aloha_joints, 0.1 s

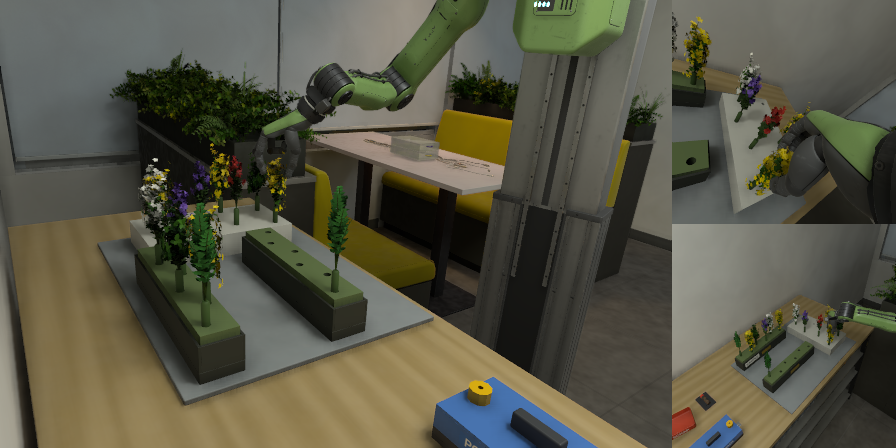R joints -7 39 109 -85 71, 421 -437 182, 3 -6 -100, 49 -87 7, 39, tips 15 19 125, 24 73 126, 7 73 125, -10 40 64. Torso joints 927. Base. Camera 1159 344 439, -73 -60 -33, -65 76 6
[-0.115, 0.673, 1.897, -1.478, 1.237, 0.41, 0.015, 0.019, 0.125, 0.024, 0.073, 0.126, 0.007, 0.073, 0.125, -0.010, 0.040, 0.064, 0.927, 0.000, 0.000, 0.000]

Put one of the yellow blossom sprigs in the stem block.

[-0.089, 0.678, 1.923, -1.557, 1.264, 0.37, 0.015, 0.021, 0.125, 0.024, 0.073, 0.126, 0.007, 0.072, 0.125, -0.010, 0.040, 0.064, 0.927, 0.000, 0.000, 0.000]
